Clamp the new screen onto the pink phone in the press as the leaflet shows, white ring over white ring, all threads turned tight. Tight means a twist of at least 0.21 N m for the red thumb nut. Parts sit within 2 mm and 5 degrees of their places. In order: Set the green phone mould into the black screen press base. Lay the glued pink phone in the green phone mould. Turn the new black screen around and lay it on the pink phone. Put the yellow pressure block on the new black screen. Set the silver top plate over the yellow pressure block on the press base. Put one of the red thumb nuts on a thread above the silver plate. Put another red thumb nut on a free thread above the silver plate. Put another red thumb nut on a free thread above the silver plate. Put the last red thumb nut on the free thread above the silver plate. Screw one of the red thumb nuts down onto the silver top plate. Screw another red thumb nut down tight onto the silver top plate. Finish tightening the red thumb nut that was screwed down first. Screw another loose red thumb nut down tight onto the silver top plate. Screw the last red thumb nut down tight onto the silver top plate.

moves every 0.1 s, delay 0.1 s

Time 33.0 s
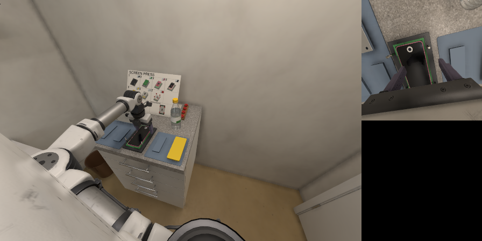C539 R449622377502599511596501472083e429562284

Re497535500
R499501500e499535503
R499499500
hold
hold
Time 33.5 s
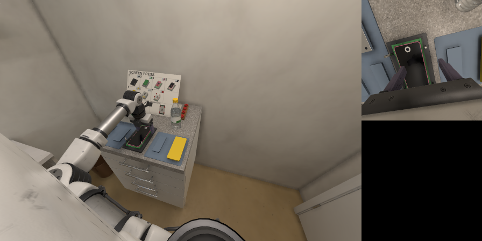C539 R449621377503599512596500472083e427576283

R508500495503500499497
R525499487510500497500e502569488
R538498480515500495500e503584480
R543500476518499494500
R544499476518499495500
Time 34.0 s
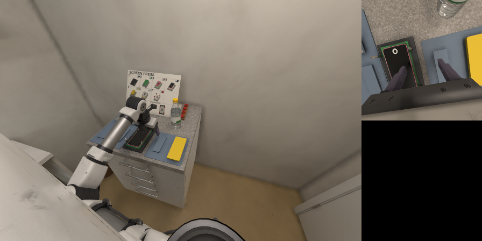C539 R461621371508596527596500472080e427594277

R544500476517500495500
R544502477516500494500
R544502477516500494500
R542500477516500495500
R540499478515501495500
